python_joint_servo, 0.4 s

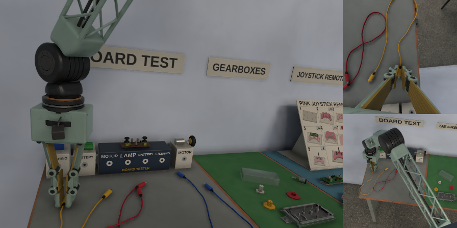R joints 47 55 86 0 38 57, 638 -644 25, 0 0 -100, 97 -23 0, 11. Torso joints 148. Base. Camera 603 -48 416, -35 -90 -25, -94 34 11
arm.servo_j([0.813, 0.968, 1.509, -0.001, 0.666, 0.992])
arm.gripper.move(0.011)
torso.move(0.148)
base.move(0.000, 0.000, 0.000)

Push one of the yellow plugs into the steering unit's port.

arm.servo_j([0.814, 0.958, 1.499, -0.001, 0.686, 0.982])
arm.gripper.move(0.000)
